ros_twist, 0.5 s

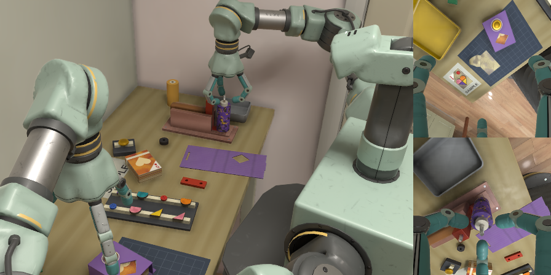R 480 -375 111, -1 0 -100, -68 74 0, 42, tips 0 -29 132, 25 15 133, -25 15 133. L 372 258 222, 0 0 -100, 0 -100 0, 142, tips 0 82 147, 71 -41 147, -71 -41 147. Base. Camera -25 615 744, 41 -72 -56, -86 -50 2

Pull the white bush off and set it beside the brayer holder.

right_twist: {linear: {x: 0.001, y: -0.002, z: -0.014}, angular: {x: 0.00, y: 0.00, z: 0.00}}
right_gripper: {position: 0.036}
right_thumb: {thumb_x: 0.000, thumb_y: 0.010, thumb_z: 0.002}
right_index: {index_x: -0.008, index_y: -0.004, index_z: 0.000}
right_middle: {middle_x: 0.008, middle_y: -0.004, middle_z: 0.000}
left_twist: {linear: {x: 0.000, y: 0.000, z: 0.000}, angular: {x: 0.00, y: 0.00, z: 0.00}}
left_gripper: {position: 0.142}
left_thumb: {thumb_x: 0.000, thumb_y: 0.000, thumb_z: 0.000}
left_index: {index_x: 0.000, index_y: 0.000, index_z: 0.000}
left_middle: {middle_x: 0.000, middle_y: 0.000, middle_z: 0.000}
cmd_vel: {linear: {x: 0.000, y: 0.000}, angular: {z: 0.000}}
